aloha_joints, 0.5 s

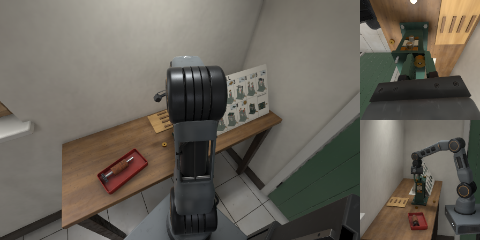R joints 41 12 105 0 63 -122, 374 -272 966, -1 0 -100, 99 -15 -1, 23. Torso joints 414. Base. Head -45 46. Camera -4 109 1443, 49 -49 -72, -71 -70 0
[0.713, 0.210, 1.839, -0.003, 1.098, -2.131, 0.25, 0.414, 0.000, 0.000, 0.000, -0.790, 0.801]

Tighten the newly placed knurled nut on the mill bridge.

[0.710, 0.210, 1.839, -0.003, 1.098, -1.003, 0.00, 0.414, 0.000, 0.000, 0.000, -0.789, 0.801]
